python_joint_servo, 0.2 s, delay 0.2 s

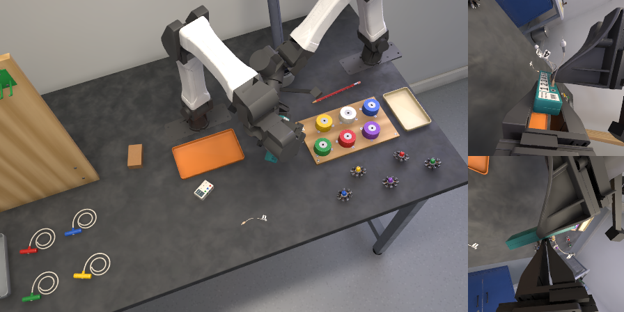R joints 16 3 96 73 57 -14, 300 -146 962, -4 55 -84, -53 70 48, 4. L joints 81 20 117 -19 133 -102, 282 -144 941, 78 -52 -34, -6 -61 79, 29. Camera 802 -421 1863, -48 14 -87, 38 92 -6
right.servo_j([0.279, 0.051, 1.680, 1.275, 1.003, -0.252])
right.gripper.move(0.004)
left.servo_j([1.410, 0.353, 2.047, -0.336, 2.329, -1.784])
left.gripper.move(0.029)

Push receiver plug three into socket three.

right.servo_j([0.279, 0.051, 1.680, 1.275, 1.001, -0.260])
right.gripper.move(0.000)
left.servo_j([1.410, 0.353, 2.049, -0.341, 2.329, -1.785])
left.gripper.move(0.019)
